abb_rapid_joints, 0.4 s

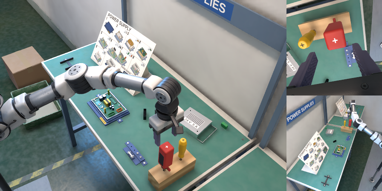R joints 4 109 83 59 78 104 19, 757 -360 268, 4 -2 -100, -99 -10 -3, 64. Torso joints 620. Base. Camera 374 -879 1094, 35 62 -70, 87 -49 0
MoveAbsJ [3.7,109.4,82.8,58.6,78.1,104.1,19.3], vmax, fine, tool0;
g_MoveTo 63.7;
Set_torso [620.3];
Set_base [0.0,0.0,0.0];

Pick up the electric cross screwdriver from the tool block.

MoveAbsJ [6.7,108.2,84.1,54.7,78.1,105.0,20.4], vmax, fine, tool0;
